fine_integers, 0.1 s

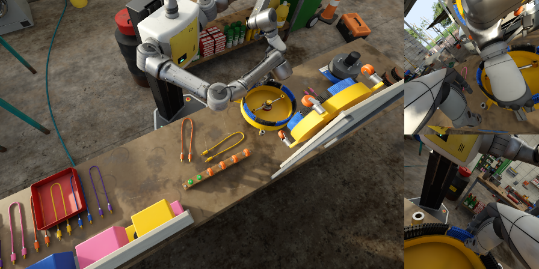R 519 143 118, -4 2 -100, -90 43 4, 7, tips 16 36 134, 26 59 136, 7 60 135, -11 47 60. L 543 241 213, 0 0 -100, -100 0 0, 34, tips 13 -16 134, 16 -86 135, 7 -47 80, -11 -43 71. Base. Camera 738 -670 1024, -26 36 -90, 80 60 0
51944,14340,11771,16639,-26384,-575,687,1620,3632,13424,2640,5910,13573,736,5969,13512,-1090,4680,6017,54327,24109,21278,22201,-22195,33,3415,1288,-1609,13440,1646,-8555,13544,662,-4733,8007,-1077,-4338,7146,0,0,0

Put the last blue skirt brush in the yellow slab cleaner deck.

51935,14354,11784,16647,-26382,-579,728,1644,3656,13378,2607,5950,13536,720,6016,13469,-1088,4617,6029,54316,24114,21275,22200,-22193,37,3428,1347,-1620,13447,1647,-8496,13545,688,-4732,7987,-1076,-4338,7155,2,5,1
